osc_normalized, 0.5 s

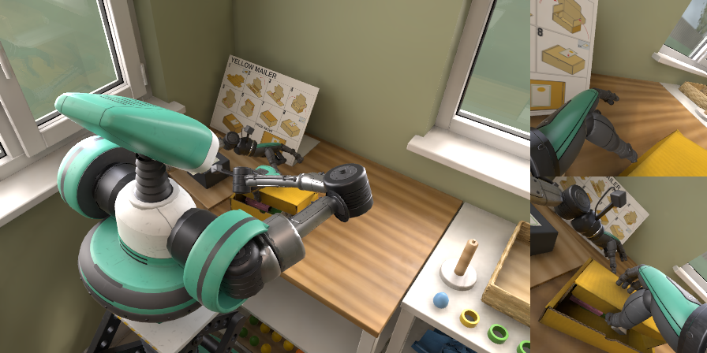R 455 45 914, 22 3 -97, 96 14 22, 59, tips 15 11 125, 21 84 125, 4 86 125, -13 81 122, -27 90 109. L 624 70 878, -6 -85 -52, -100 8 0, 96, tips 15 12 123, 24 -106 124, 6 -106 125, -10 -40 66, -21 -39 59. Base. Camera -333 -578 1886, 58 46 -67, 61 -79 -1

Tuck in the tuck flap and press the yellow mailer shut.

[-0.058, -0.007, -0.022, -0.013, 0.087, -0.004, -1.00, 0.007, -0.179, -0.022, 0.000, 0.156, -0.016, 0.000, 0.139, -0.003, 0.000, 0.151, -0.006, -0.002, 0.072, -0.035, 0.000, 0.000, 0.000, 0.000, 0.000, 0.000, -1.00, 0.000, 0.000, 0.000, 0.000, 0.000, 0.000, 0.000, 0.000, 0.000, 0.000, 0.000, 0.000, 0.000, 0.000, 0.000, 0.000, 0.000, 0.000]
